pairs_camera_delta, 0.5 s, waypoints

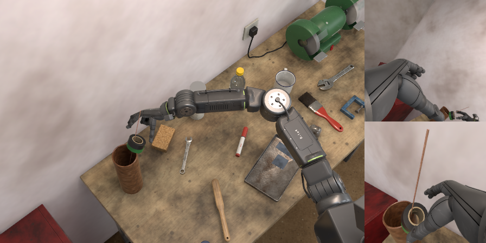R -146 38 1558, -42 84 35, -82 -52 25, 81, tips 13 -9 104, 20 87 105, 5 87 106, -8 34 51, -18 34 46. L 215 421 1049, -43 -71 56, 90 -30 31, 81, tips 13 10 103, 18 -89 104, 3 -89 105, -11 -90 102, -24 -88 86. Camera 1684, 0 -50 -87

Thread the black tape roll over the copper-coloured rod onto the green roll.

R: position x=+98 y=-32 z=+9 rotation rx=-0.1 ry=-0.3 rz=+0.1 thumb thumb_x=+0 thumb_y=-3 thumb_z=+0 index index_x=+0 index_y=+3 index_z=-1 middle middle_x=+0 middle_y=+3 middle_z=+0 ring ring_x=+0 ring_y=+0 ring_z=+4 little little_x=+1 little_y=-1 little_z=+4 | L: position x=+1 y=-1 z=+0
